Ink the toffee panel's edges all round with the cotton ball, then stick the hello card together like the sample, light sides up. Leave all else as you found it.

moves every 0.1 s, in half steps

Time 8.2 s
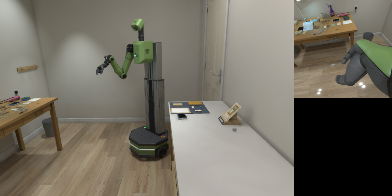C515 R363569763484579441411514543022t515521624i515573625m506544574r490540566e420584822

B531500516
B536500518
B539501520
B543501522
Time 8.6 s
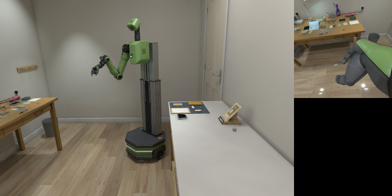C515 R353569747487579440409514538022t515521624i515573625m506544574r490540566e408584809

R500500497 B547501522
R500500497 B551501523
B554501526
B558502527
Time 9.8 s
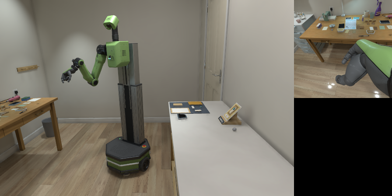C515 R314569654502579439402514514022t515521624i515573625m506544574r490540566e352584727

B574503531
B574502530
B575502531
B574503532
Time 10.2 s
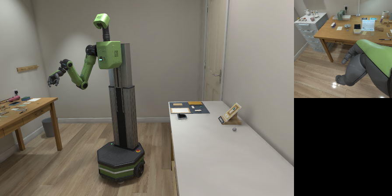C515 R306569620508579439401514506022t515521624i515573625m506544574r490540566e336584692

B574503533
B573503530
B572502530
B570502529
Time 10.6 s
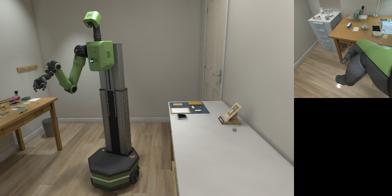C515 R300569575514579440401514494022t515521624i515573625m506544574r490540566e323584654

B568502529
B566502529
B564502528
B561502527
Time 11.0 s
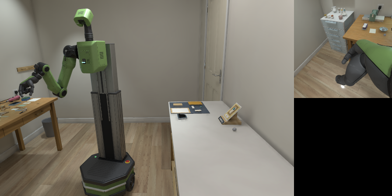C515 R299569539520579442402514485022t515521624i515573625m506544574r490540566e315584620

B558502525
R501498501500500500500 B556502523
B552502521
B548501520
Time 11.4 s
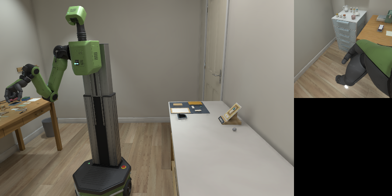C515 R301569508524579444403514478022t515521624i515573625m506544574r490540566e310584590

B545501518
B541501517
R500500503 B536501516
B532501514
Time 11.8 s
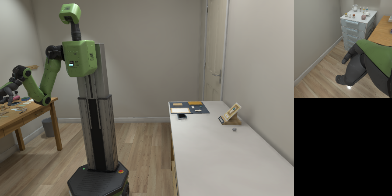C515 R304569485527579445405514473022t515521624i515573625m506544574r490540566e308584568

B528501511
B524501508
B519501506
B514501505
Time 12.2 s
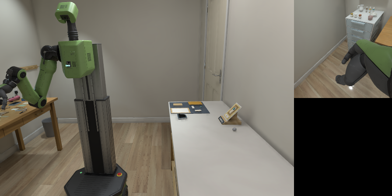C515 R306569473529579446406514470022t515521624i515573625m506544574r490540566e308584555

B509501504
B505501503
B501501503
B500501507
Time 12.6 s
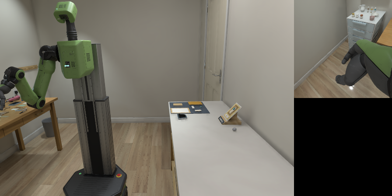C515 R306569470529579446406514469022t515521624i515573625m506544574r490540566e308584552

B500501513
B500501519
B500501524
B500501529
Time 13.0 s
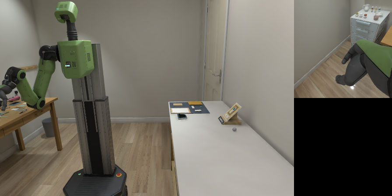C515 R312569466532579448408514465022t515521624i515573625m506544574r490540566e309584548

B500501533
B499501538
R501498499 B499501543
B500501548
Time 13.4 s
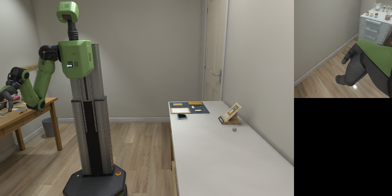C515 R324569460537579451411514456022t515521624i515573625m506544574r490540566e314584541

R503500500 B500501552
B500501556
B499501560
B499501563
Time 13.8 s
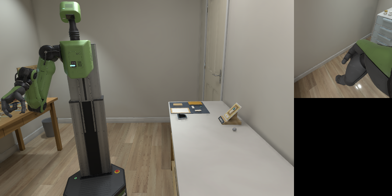C515 R348569452546579459421514440022t515521624i515573625m506544574r490540566e323584530

B499501567
B500501571
R501500499 B499501574
B499501576
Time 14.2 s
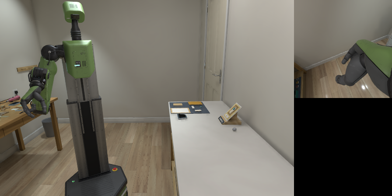C515 R377569448553579469436514425022t515521624i515573625m506544574r490540566e336584519

B499501579
B499501581
B499501582
B499501584
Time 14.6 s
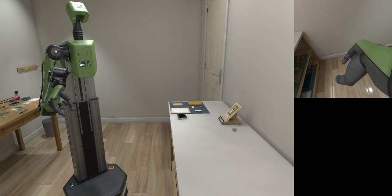C515 R411569452559579483456514411022t515521624i515573625m506544574r490540566e353584510

B499501584
R501500501 B499501585
B499501585
B499501585
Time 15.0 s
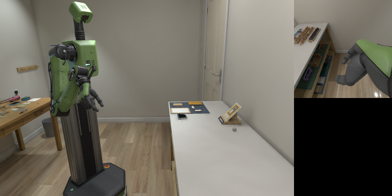C515 R444569464561579499481514403022t515521624i515573625m506544574r490540566e373584506

B498501585
B498502584
B499502583
B499502582
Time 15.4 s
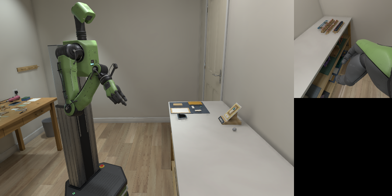C515 R473569485560579515506514401022t515521624i515573625m506544574r490540566e394584507

B498502579
B498502577
B498502575
B498502571
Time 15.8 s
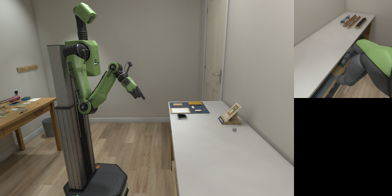C515 R494569509554579529529514405022t515521624i515573625m506544574r490540566e412584512

B498502568
B499502566
B499502562
B499502557
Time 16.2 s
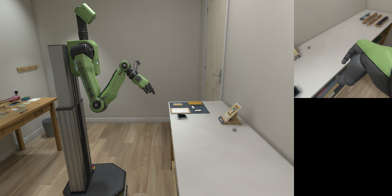C515 R506569531548579538546514412022t515521624i515573625m506544574r490540566e426584520

B499503552
B499503548
R499500499 B499503544
B499503539
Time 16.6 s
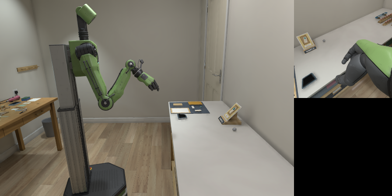C515 R513569553541579546560514421022t515521624i515573625m506544574r490540566e435584527

B499503534
B500503529
B500503524
B500503517
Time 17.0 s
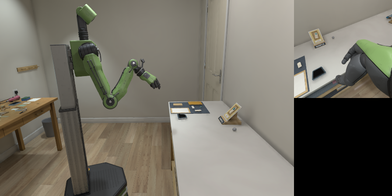C515 R515569565537579549567514427022t515521624i515573625m506544574r490540566e439584532

R499500499 B500503512
R499498499 B500503508
hold
hold
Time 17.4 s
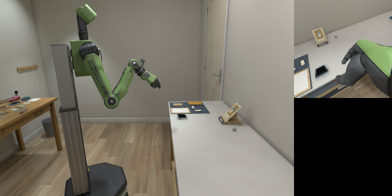C515 R515569568536579550569514429022t515521624i515573625m506544574r490540566e441584534

hold
B502500498
B509500489
B520500475
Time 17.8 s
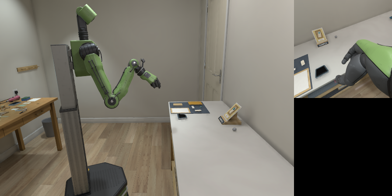C515 R516568568536579550569514429022t515521624i515573625m506544574r490540566e442584534

R504502501 B532499455
R508504500 B542497437
R506504497 B550496428
R501502496 B556495424
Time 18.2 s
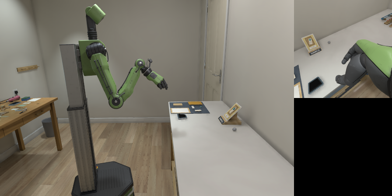C515 R529569554543579544558514420022t515521624i515573625m506544574r490540566e450584530

R499500499500500500500 B559494420
B560494420
B558494424
B555494430
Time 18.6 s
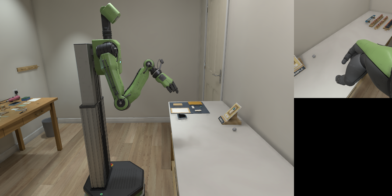C515 R543569527551579533538514409022t515521624i515573625m506544574r490540566e461584522

B549495439
B541496452
B531496465
B519497479
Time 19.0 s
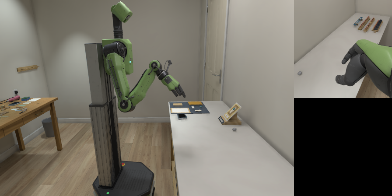C515 R550569506556579524523514404022t515521624i515573625m506544574r490540566e467584514

R496498501 B508497495
R497496503 B501497506
B499497513
B499497521
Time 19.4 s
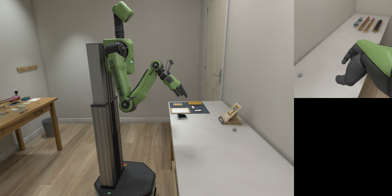C515 R552569507556579525524514404022t515521624i515573625m506544574r490540566e470584514

R503502500 B500497529
B500497538
B500497546
R500498503500500500500 B500497554
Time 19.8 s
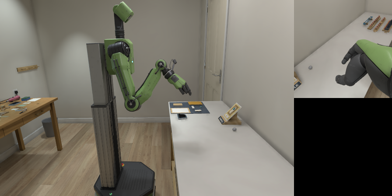C515 R561569520553579531535514407022t515521624i515573625m506544574r490540566e478584518

B501497560
R501500501 B501497566
B501497572
B500497575
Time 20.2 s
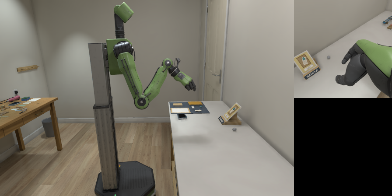C515 R572569544545579541552514416022t515521624i515573625m506544574r490540566e492584527

B500497578
B501497579
B501497580
R501500501 B501497582
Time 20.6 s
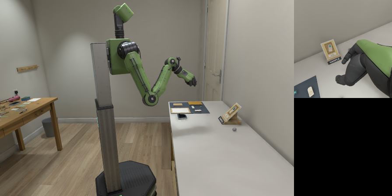C515 R578569577534579551571514431022t515521624i515573625m506544574r490540566e505584540

B500497580
B500497578
B500497574
B501497570
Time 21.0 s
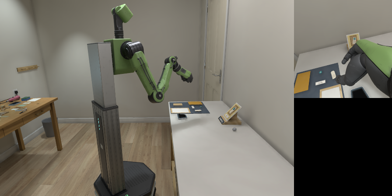C515 R578569606522579557584514448022t515521624i515573625m506544574r490540566e514584556

B501497564
B500497559
B500497553
B500497545
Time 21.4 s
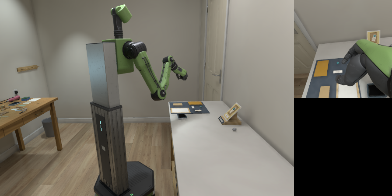C515 R571569634510579561593514466022t515521624i515573625m506544574r490540566e519584570

R499500499 B501497537
B501497528
B501497520
B501497512
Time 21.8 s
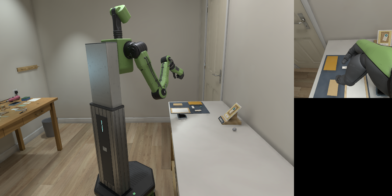C515 R566569645504579561596514475022t515521624i515573625m506544574r490540566e520584577

R500500497
R500500497
hold
hold
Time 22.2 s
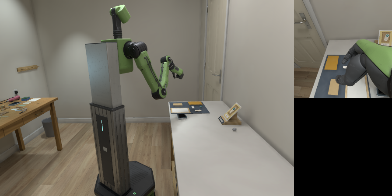C515 R566569646504579561596514476022t515521624i515573625m506544574r490540566e520584577

hold
R503504492497500497500 B500500500
R507508479492498494500
R513516462485496490500
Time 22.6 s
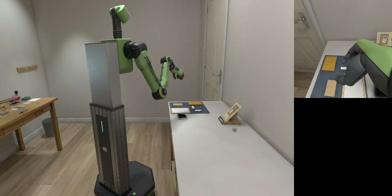C515 R566570642506581558597510476022t515521624i515573625m506544574r490540566e521583574

R519522448477496489500
R523526441473496487500
R523528438470494487500
R523528438469494488500
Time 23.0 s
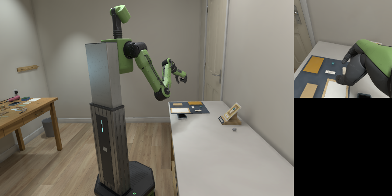C515 R572577629513591540598496480022t515521624i515573625m506544574r490540566e525580559

R523526438470494490500
R524528439469494491500
R523528438468494493500
R523528438468494493500
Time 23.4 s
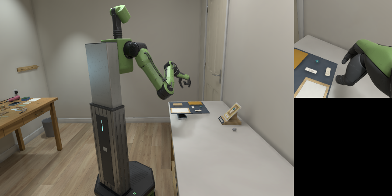C515 R577583615517597519598485487022t515521624i515573625m506544574r490540566e529573545

R526528438468494496500
R526528438468494496500
R524530437466494497500
R524530437467494498500
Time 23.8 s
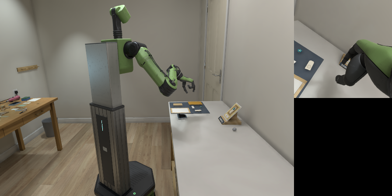C515 R583590600520598495598480496022t515521624i515573625m506544574r490540566e532565533

R526530438469494500500
R526532435469494500500
R526534432467494501500
R527534431469494503500
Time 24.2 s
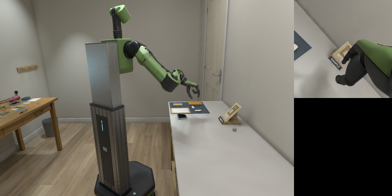C515 R589597584520594473598480505022t515521624i515573625m506544574r490540566e534556525

R529534429469494503500
R529534427472494503500
R529536427473492504500
R529538424473492504500
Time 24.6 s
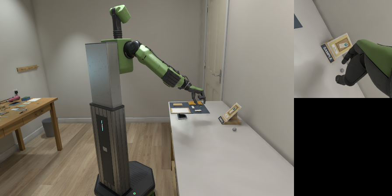C515 R596605567520586454598485515022t515521624i515573625m506544574r490540566e536547519

R532538421475492505500
R533538420476490507500
R534538418479490507500
R540538418480488508500
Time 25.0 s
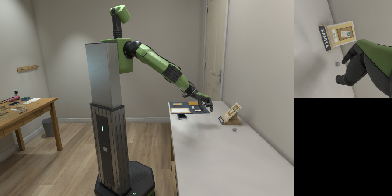C515 R604613549520578441597493524022t515521624i515573625m506544574r490540566e537541516

R546536421482486507500
R557532427484484507500
R568526433489482506500
R578520443491480503500
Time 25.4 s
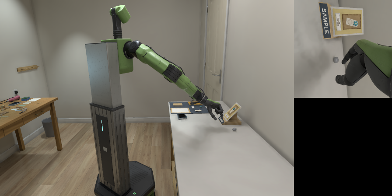C515 R618620533524572435593501536022t515521624i515573625m506544574r490540566e537540516

R585514455493478501500
R588506469496478499500
R584500482497480494500
R565496492499486496500
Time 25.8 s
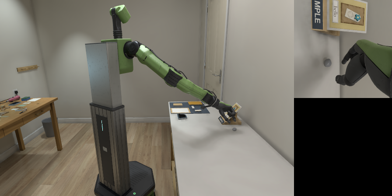C515 R636622527535570437587502550022t515521624i515573625m506544574r490540566e539548522

R542496497500492494500
R523494500
hold
hold
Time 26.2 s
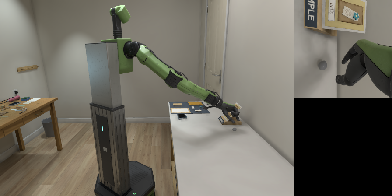C515 R640622526537569438586500552022t515521624i515573625m506544574r490540566e540550526

hold
hold
hold
R501498501
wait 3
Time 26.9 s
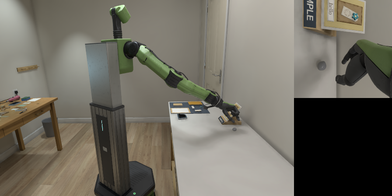C515 R640621527537569438586500552022t515521624i515573625m506544574r490540566e540550526

R499516501501498501500
R499532501503498503500
R500544500504500504500
R500550500506500503500
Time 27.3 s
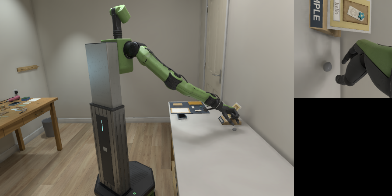C515 R640626527537570439585500552022t515521624i515573625m506544574r490540566e540555531

R499544501506498503500
R499532501
R500516500
hold
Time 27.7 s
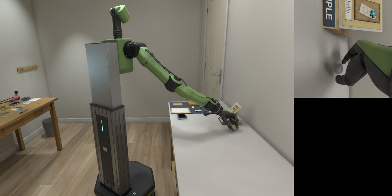C515 R640635527536573442585500553022t515521624i515573625m506544574r490540566e541559538

hold
Rt500504500i500497500
Ri500496500
Rt500504500i500496500
Rt500503500i499496500
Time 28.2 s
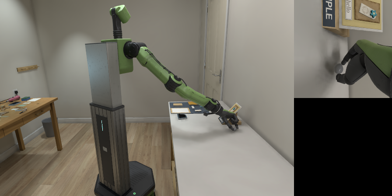C515 R640635527536573442585500553016t515525624i516569625m506544574r490540566e541559538

Rt500503500i500496500
Ri500495500
Rt500503500i500495500
Rt500503500i500495500
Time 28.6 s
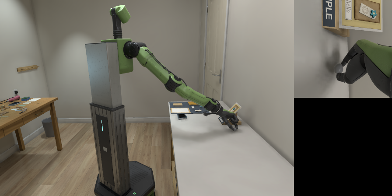C515 R640635527536573442585500553010t515528624i515564625m506544574r490540566e541559538

Ri500495500
Rt500503500i501495500
Rt500503500i501494500
Rt500504500i501494500
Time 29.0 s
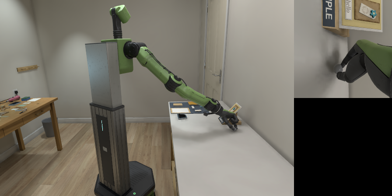C515 R640635527536573442585500553006t515530624i516559626m506544574r490540566e541559538

Rt500504500i501494499
Rt500505500i501493499
Rt500505500i501493499
Rt500506500
